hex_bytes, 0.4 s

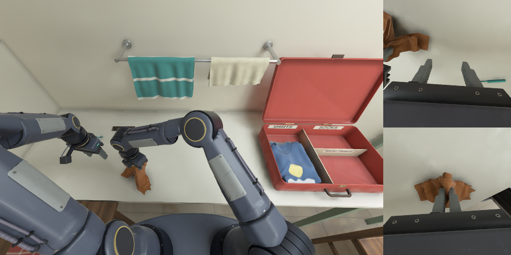R -244 690 336, 0 100 0, 86 0 -50, 8. L -412 615 355, 0 100 9, -98 -1 18, 61. Base. Head 0 50. Camera 777, 0 77 64, 100 0 0

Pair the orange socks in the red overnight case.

7C38414F48037F99D8EFB80080080080080080072A800800800800800
